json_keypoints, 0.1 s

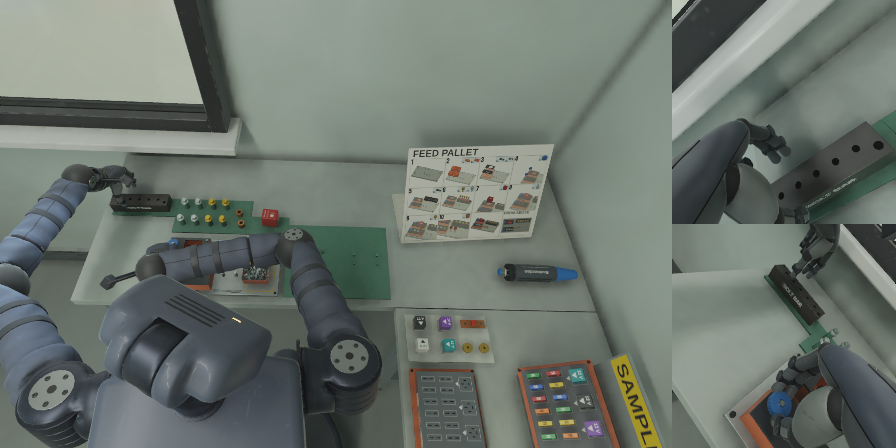R 447 206 61, -1 1 -100, 96 27 0, 19, tips 10 30 124, 25 62 125, 6 65 125, -10 41 57, -22 41 52. L 721 346 66, 0 0 -100, -100 10 0, 57, tips 15 -11 124, 24 -83 125, 6 -83 125, -10 -40 66, -21 -39 60. Camera -83 -153 1062, 54 -10 -84, -11 -99 5
{"right": {"points": [447.5, 205.2, 181.3, 428.2, 201.2, 61.4, 465.3, 211.7, 61.3], "thumb": [10.3, 30.2, 123.5], "index": [24.5, 62.4, 124.6], "middle": [6.5, 65.3, 125.4], "ring": [-10.3, 41.2, 56.9], "little": [-21.6, 40.6, 51.5]}, "left": {"points": [721.5, 346.3, 186.3, 683.1, 350.3, 66.4, 759.9, 342.7, 66.3], "thumb": [15.3, -10.5, 124.3], "index": [23.9, -82.7, 125.5], "middle": [6.0, -82.6, 125.5], "ring": [-9.8, -40.4, 66.0], "little": [-21.1, -39.0, 59.6]}}

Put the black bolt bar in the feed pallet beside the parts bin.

{"right": {"points": [447.4, 204.1, 181.1, 435.5, 202.5, 61.1, 459.0, 206.3, 61.1], "thumb": [21.3, 59.2, 112.5], "index": [21.5, 49.1, 120.0], "middle": [5.1, 48.2, 117.6], "ring": [-10.2, 42.0, 56.2], "little": [-21.4, 41.3, 50.8]}, "left": {"points": [721.9, 345.3, 186.5, 683.5, 349.4, 66.5, 760.0, 341.8, 66.4], "thumb": [15.4, -10.8, 124.2], "index": [23.5, -82.9, 125.4], "middle": [5.4, -82.7, 125.5], "ring": [-9.9, -40.6, 65.8], "little": [-21.3, -39.4, 59.3]}}
